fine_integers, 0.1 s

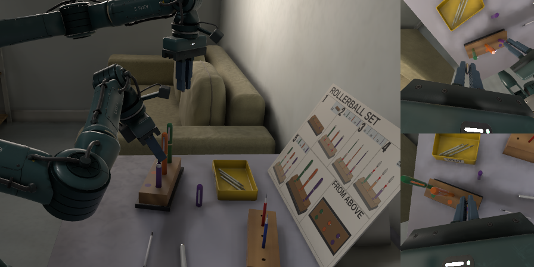R 511 51 129, 49 8 -87, 19 -98 2, 5. L 592 178 257, 0 1 -100, -82 -57 0, 11. Base. Camera 373 -798 548, 24 89 -39, 97 -25 5
51113,5056,12914,-29894,-3007,-8046,542,59187,17843,25693,-27803,14489,131,1078,0,0,0

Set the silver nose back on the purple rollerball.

51095,5048,12395,-29884,-3015,-8055,650,59182,17844,25696,-27804,14489,131,0,2,10,1
